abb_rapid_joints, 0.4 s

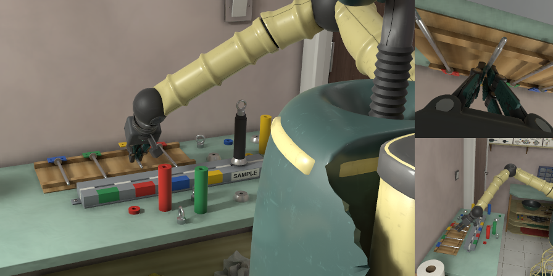R joints 114 7 49 90 68 49 -79, 911 90 49, 65 0 -76, 5 100 4, 7. Torso joints 547. Base. Camera -543 506 709, 85 -37 -38, -39 -92 2
MoveAbsJ [113.7,7.5,48.8,89.7,68.1,48.7,-79.4], vmax, fine, tool0;
g_MoveTo 6.6;
Set_torso [547.5];
Set_base [0.0,0.0,0.0];

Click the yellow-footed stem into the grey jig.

MoveAbsJ [114.7,15.9,55.1,99.2,62.3,56.1,-39.8], vmax, fine, tool0;
g_MoveTo 0.3;
Set_torso [546.6];
